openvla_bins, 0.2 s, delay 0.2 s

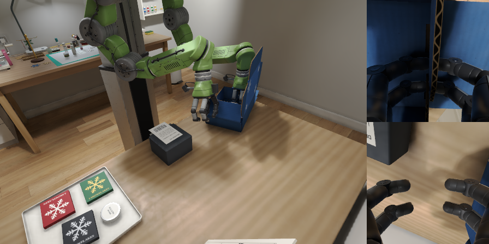R 87 -7 766, 11 95 28, 51 -29 81, 42, tips 18 -29 130, 18 29 131, -18 29 131, -18 -29 131. L 290 -104 1052, 7 81 58, 45 -55 70, 0, tips 19 9 129, 18 -4 129, -18 -8 129, -18 7 129. Base. Camera 554, -6 -80 -59

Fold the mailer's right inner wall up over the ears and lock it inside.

138 119 145 128 128 128 86 128 128 128 128 128 128 128 128 128 128 128 128 128 128 128 128 128 128 0 128 128 128 128 128 128 128 128 128 128 128 128 128 128 128
